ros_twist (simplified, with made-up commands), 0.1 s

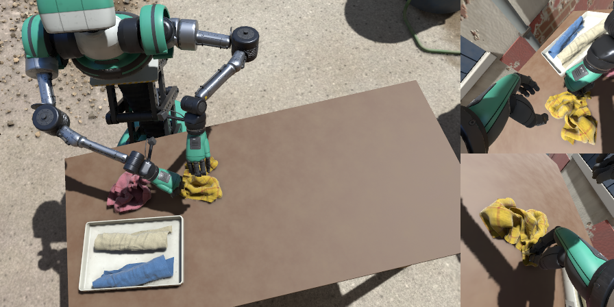R 511 211 831, 0 0 -100, 32 95 0, 0, tips 17 39 125, 25 52 126, 9 50 127, -13 47 122, -27 49 109. L 494 316 1000, 0 0 -100, -100 6 0, 56, tips 15 -11 124, 21 -83 125, 4 -82 125, -13 -83 121, -27 -81 111. Base. Camera 1007 488 2154, -42 -5 -91, 4 100 -7

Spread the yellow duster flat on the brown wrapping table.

right_twist: {linear: {x: -0.003, y: 0.001, z: 0.064}, angular: {x: 0.00, y: 0.00, z: 0.00}}
right_gripper: {position: 0.000}
right_thumb: {thumb_x: 0.000, thumb_y: 0.000, thumb_z: 0.000}
right_index: {index_x: 0.000, index_y: 0.000, index_z: 0.000}
right_middle: {middle_x: 0.000, middle_y: 0.000, middle_z: 0.000}
right_ring: {ring_x: 0.000, ring_y: 0.000, ring_z: 0.000}
right_little: {little_x: 0.000, little_y: 0.000, little_z: 0.000}
left_twist: {linear: {x: 0.000, y: 0.000, z: 0.000}, angular: {x: 0.00, y: 0.00, z: 0.00}}
left_gripper: {position: 0.056}
left_thumb: {thumb_x: 0.000, thumb_y: 0.000, thumb_z: 0.000}
left_index: {index_x: 0.000, index_y: 0.000, index_z: 0.000}
left_middle: {middle_x: 0.000, middle_y: 0.000, middle_z: 0.000}
left_ring: {ring_x: 0.000, ring_y: 0.000, ring_z: 0.000}
left_little: {little_x: 0.000, little_y: 0.000, little_z: 0.000}
cmd_vel: {linear: {x: 0.000, y: 0.000}, angular: {z: 0.00}}
